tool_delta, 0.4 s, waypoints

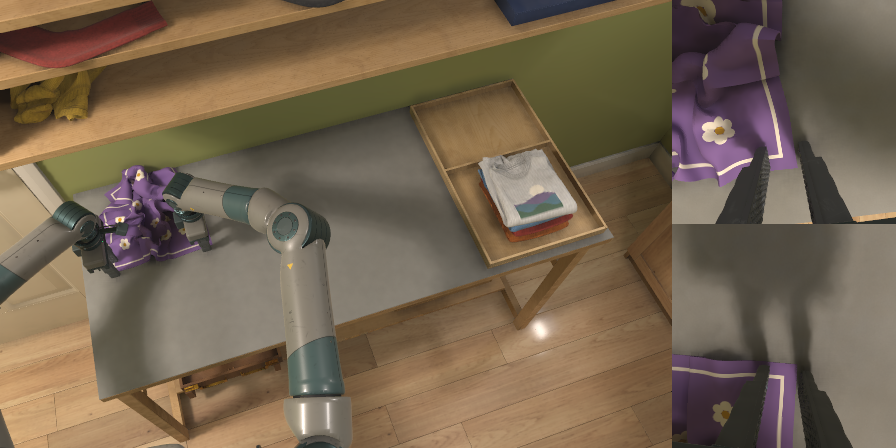R -357 1378 724, -1 100 4, 29 4 -96, 30. L -585 1378 650, -1 100 4, 29 4 -96, 30. Base. Camera 2191, -1 87 49, 100 1 0

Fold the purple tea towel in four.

R500492504501500500489 L500493504500500500490
